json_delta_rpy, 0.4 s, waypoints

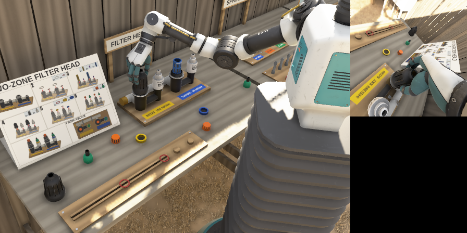R 563 -317 175, 0 -1 -100, 46 89 -1, 56, tips 15 11 125, 24 82 126, 6 82 126, -10 40 66, -22 39 60. Base. Camera 347 858 987, 4 -76 -65, -99 -11 6

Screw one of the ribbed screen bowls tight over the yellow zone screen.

{"arm": {"position": {"x": -0.1, "y": 0.1, "z": 1.1}, "rotation": {"roll": 0.5, "pitch": 0.4, "yaw": 23.8}, "grip": 0.57, "thumb": {"thumb_x": -0.1, "thumb_y": 0.3, "thumb_z": 0.0}, "index": {"index_x": 0.0, "index_y": -0.4, "index_z": 0.0}, "middle": {"middle_x": 0.0, "middle_y": 0.1, "middle_z": 0.0}, "ring": {"ring_x": -0.1, "ring_y": 0.0, "ring_z": -0.7}, "little": {"little_x": 0.3, "little_y": -0.1, "little_z": 0.0}}, "base": {"forward": 0.1, "left": 0.1, "turn_left": 0.0}}
